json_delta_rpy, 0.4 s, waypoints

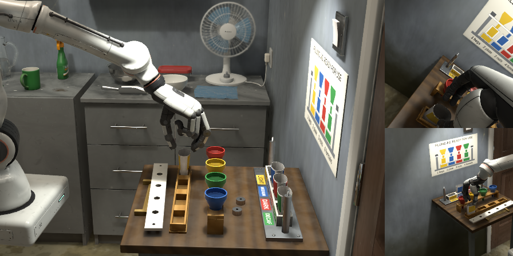R 552 181 115, 0 0 -100, 100 9 0, 42, tips 21 35 176, 34 98 178, 9 98 178, -14 57 94, -30 55 84. Base. Camera 754 -1206 694, -12 93 -35, 99 13 1

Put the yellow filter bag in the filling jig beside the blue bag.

{"arm": {"position": {"x": 0.9, "y": 0.6, "z": -23.3}, "thumb": {"thumb_x": 0.1, "thumb_y": -0.1, "thumb_z": 0.0}, "middle": {"middle_x": 0.0, "middle_y": -0.6, "middle_z": 0.0}, "ring": {"ring_x": -0.1, "ring_y": 0.0, "ring_z": 0.2}, "little": {"little_x": 0.9, "little_y": 0.2, "little_z": -0.5}}, "base": {"forward": -0.2, "left": -0.1, "turn_left": 0.0}}
